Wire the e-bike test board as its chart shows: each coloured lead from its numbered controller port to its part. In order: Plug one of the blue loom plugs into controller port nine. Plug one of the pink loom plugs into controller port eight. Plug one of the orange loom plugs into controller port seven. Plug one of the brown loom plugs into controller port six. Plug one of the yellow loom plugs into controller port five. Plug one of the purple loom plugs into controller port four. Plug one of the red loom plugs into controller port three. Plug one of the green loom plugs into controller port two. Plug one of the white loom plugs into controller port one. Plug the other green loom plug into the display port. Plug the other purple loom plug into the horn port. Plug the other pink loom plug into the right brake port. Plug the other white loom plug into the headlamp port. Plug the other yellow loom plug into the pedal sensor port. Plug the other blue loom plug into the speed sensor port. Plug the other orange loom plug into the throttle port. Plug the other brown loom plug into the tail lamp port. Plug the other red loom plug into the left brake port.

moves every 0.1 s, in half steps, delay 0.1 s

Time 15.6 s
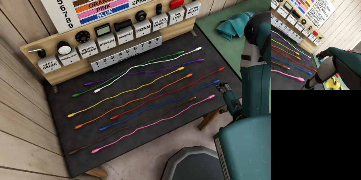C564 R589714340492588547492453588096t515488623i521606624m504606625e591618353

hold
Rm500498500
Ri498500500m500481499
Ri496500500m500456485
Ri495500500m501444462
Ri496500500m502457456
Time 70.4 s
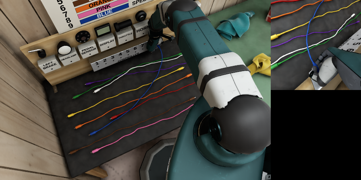C564 R526733432544573552434566463000t520536605i519557607m507546563e532610360

Rt500504498i501495497
Rt500499500i500501500
Rt500496502i500503500
Rt500495501i499505500
Rt499493501i499508500m500499505
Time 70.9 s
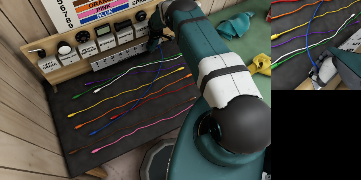C564 R526733433544573552434566464003t520534606i519559607m507546563e532610360

Rt498495500i499507500m500498507
R500500498m500498507
R498498496i500501500m500500506
R495484484m500500505
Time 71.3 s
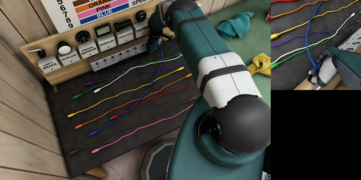C564 R526733433544573552434566464012t519528607i518567607m507544569e532610360

R495468463502498500500
R505452442
R518446427502504500500
R536456425504516504500t499500499
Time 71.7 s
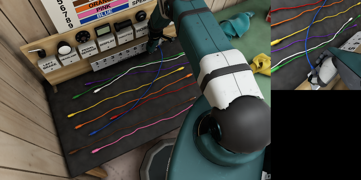C564 R526727426544573553434566464012t518528607i518566607m507544574e531598361

R548474426507528507500t499498499i499502500
R553490436509534509500t499498500
R551500444511534509500
R550506450511534509500
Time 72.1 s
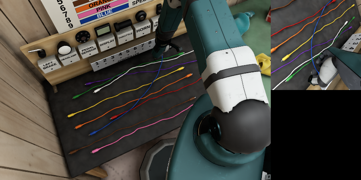C564 R535721411549572549427565479014t517527606i517568607m507544574e535582360

R550506454511534511500
R548508456511534511500
R548508454513534511500
R548508454513534511500
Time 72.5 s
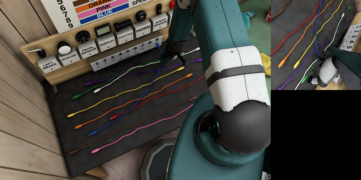C564 R545722401555572542420560504015t517526606i517568607m507544574e540580360

R548506456511534511500
R548506458511534511500
R548508458513534511500
R546508456513534511500
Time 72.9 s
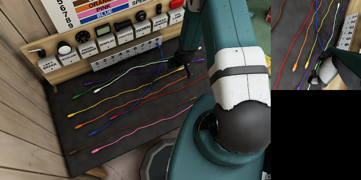C564 R554723391559573535419551529015t517526606i517568607m507544574e547581361

R546506458513534511500
R545506459513534511500
R546506458513534511500
R546506458513534511500
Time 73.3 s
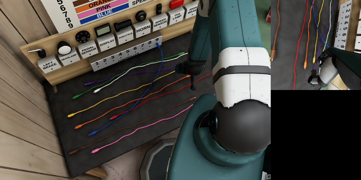C564 R563725382560575527425541553015t517526606i517568607m507544574e555584362

R545506459513532511500
R545506459513532511500
R543506459513534511500
R543506459513534511500
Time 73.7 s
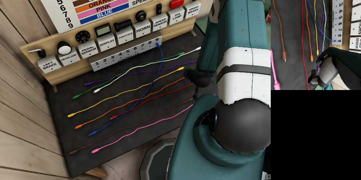C564 R572726373559578520438529573015t517526606i517568607m507544574e564588361

R543506461515532511500
R543508461515532509500
R543510461515534509500
R543514461515534509500
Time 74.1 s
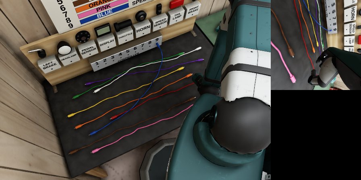C564 R579727366557581514453518586015t517526606i517568607m507544574e574594360

R541520463515532509500
R539532465515532509500
R534544471513528509500
R524546482510518505500
